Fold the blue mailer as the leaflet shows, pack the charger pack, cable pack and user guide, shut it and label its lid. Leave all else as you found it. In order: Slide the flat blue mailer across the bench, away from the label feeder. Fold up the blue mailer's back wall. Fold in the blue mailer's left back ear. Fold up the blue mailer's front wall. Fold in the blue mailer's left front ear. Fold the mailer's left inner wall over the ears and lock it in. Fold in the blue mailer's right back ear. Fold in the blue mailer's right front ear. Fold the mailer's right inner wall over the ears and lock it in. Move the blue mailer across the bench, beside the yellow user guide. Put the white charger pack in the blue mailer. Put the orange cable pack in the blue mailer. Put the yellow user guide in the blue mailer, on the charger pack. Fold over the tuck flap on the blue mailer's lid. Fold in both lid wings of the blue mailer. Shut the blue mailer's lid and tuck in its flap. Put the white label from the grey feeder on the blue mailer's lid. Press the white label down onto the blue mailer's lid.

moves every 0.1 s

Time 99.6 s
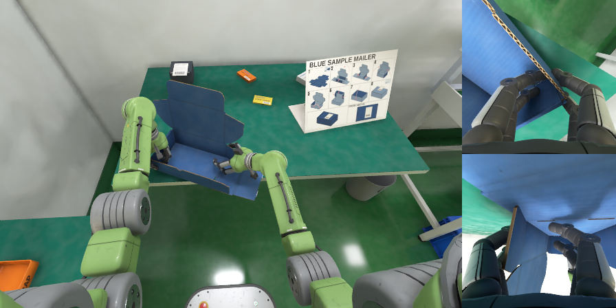C553 R494673372436558551442507419049t519462647i518527644m482535646r482460647e546636265 L433670367501600500413501451002t519527645i518508638m482496645r482524645e444610290

R539494484t500485499i500527503m500518500r500483499
R543495482t500487499i500520502m500515500
R540493481t500492500i500512501r500493500 Lt499487496i500513491m501525484r501474490
R534490477i500506500r500499500e505496481 Lt499488496i501511492m501523486r501476491e500501501
R524483472i500503500r500502500 Lt499492498i501508495m501519490r501480494
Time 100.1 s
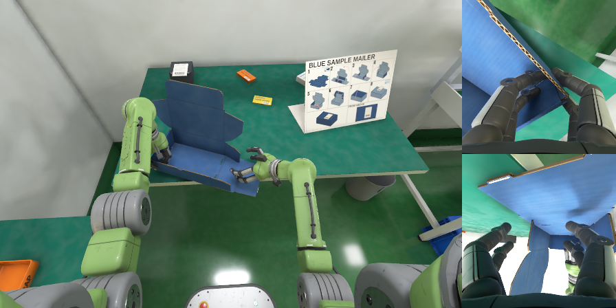C553 R513669363436558551442507419089t519447647i518552646m482552646r482445646e550637255 L433670367501600500413500451003t519527645i518508639m482496645r482524645e444611290

R512476468499500500500r500502500 Li501508495r501480494
R505471471494504500500 Lt499490497i501509493m501521488r501478492
R505467480487508499500 Lt499491497i501508494m501520489r501480493
R506468491482512498500 Li501508494m501520489r501480493
R506471500479514498500 Li501508494m501519489r501480493
